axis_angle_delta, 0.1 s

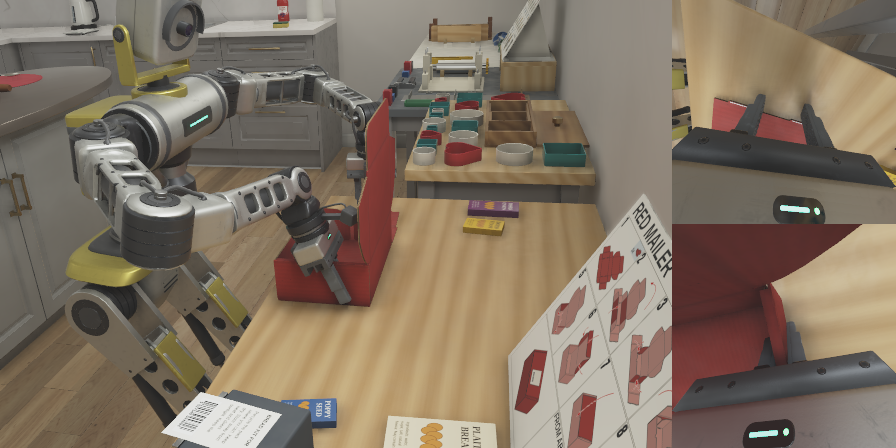R 421 -153 22, 40 1 -92, 4 -100 0, 9. L 384 275 12, 0 0 -100, 99 16 0, 51. Base. Camera 678 -1076 570, -25 88 -40, 97 25 -5

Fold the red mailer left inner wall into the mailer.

right position: 0.1 -0.1 -0.4; rotation: 0.01 -0.98 0.21 1.8; gripper: 0.8
left position: 0.0 -0.7 -0.2; rotation: 0.36 -0.85 0.40 0.1
base: 0.0 0.0 0.0
